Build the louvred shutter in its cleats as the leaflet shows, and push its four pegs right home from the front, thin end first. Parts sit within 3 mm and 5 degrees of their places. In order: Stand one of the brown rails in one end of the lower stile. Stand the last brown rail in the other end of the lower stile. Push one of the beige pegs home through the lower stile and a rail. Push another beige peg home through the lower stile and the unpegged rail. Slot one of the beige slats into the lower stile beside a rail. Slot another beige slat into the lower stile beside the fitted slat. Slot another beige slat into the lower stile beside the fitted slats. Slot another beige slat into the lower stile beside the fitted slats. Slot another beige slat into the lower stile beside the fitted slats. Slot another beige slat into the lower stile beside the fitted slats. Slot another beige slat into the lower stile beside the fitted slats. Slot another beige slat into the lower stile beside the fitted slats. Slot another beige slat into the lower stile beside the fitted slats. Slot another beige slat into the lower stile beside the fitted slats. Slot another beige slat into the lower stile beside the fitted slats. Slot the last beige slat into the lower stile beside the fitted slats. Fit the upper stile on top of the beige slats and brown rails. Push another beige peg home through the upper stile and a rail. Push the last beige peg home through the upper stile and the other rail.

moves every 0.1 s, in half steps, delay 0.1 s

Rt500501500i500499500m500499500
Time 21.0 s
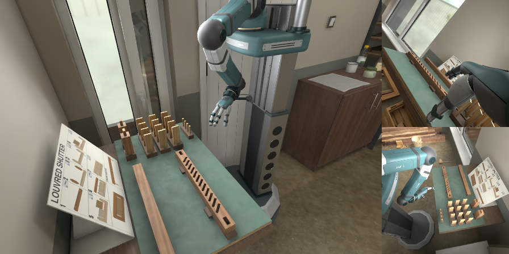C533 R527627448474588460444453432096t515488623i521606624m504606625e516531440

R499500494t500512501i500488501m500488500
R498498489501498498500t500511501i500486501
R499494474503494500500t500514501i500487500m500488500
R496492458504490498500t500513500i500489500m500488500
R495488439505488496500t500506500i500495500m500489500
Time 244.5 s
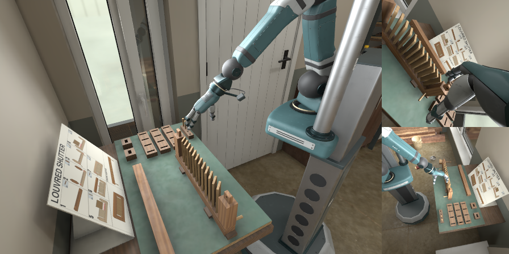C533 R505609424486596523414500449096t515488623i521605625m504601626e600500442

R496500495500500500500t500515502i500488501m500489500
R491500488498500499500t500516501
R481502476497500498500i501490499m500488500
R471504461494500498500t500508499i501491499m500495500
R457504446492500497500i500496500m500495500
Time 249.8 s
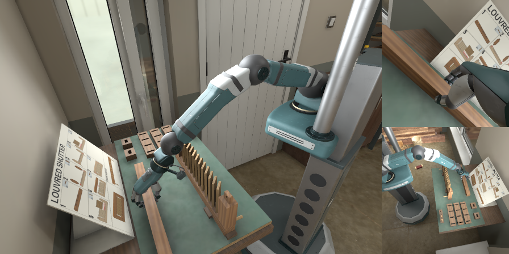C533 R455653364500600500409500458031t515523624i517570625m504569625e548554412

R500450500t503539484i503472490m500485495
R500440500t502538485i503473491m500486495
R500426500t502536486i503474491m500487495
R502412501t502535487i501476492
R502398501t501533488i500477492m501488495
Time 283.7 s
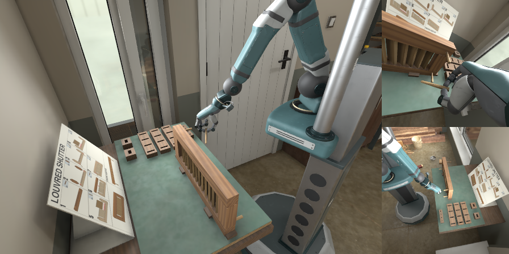C533 R511632437502599484402505519000t517535606i519555607m507544563e585505445

R524492431476522485500
R523492428477522483500
R523492425477524483500
R524490423479524485500
R527492423478526486500
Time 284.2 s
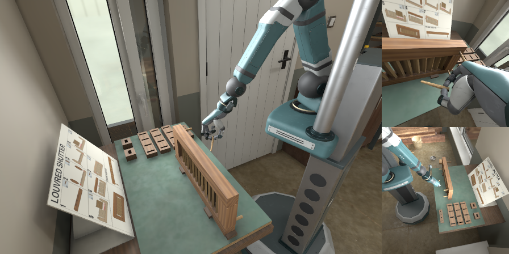C533 R517630418510592461411525537000t517535606i519555607m507544563e589504440

R528494424479526487500
R530494425479526487500
R532494426478528489500
R532494429480528490500
R534494430480528490500
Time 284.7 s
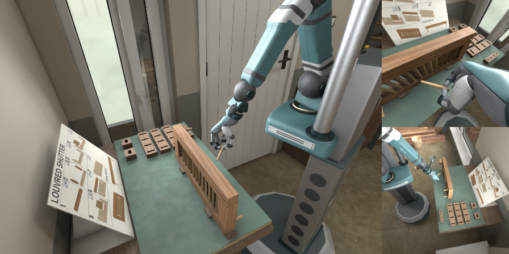C533 R525628398507581442426543551000t517535606i519555607m507544563e593503435

R535496429478528489500
R535498429477528491500
R535498432477528491500
R537498433478526489500
R537498433479526487500
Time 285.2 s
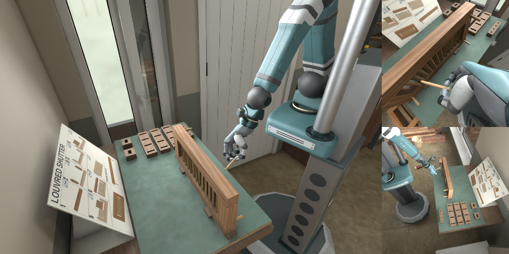C533 R533626379496568427445560558000t517535606i519555607m507544563e596502430

R537498433479526487500
R537496433479526487500
R536496434479526487500
R534498440481524486500
R527498446484522488500
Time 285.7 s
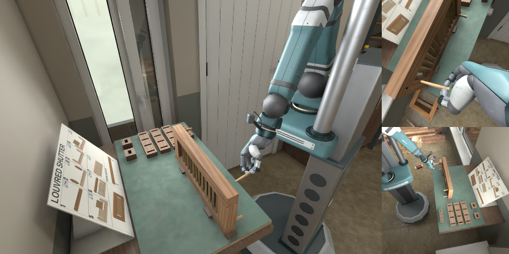C533 R541625362483554418468576557000t517535606i519555607m507544563e598503424

R511498451487516491500
R496498458492512494500
R489498472
R489500485
R494500495500500500500
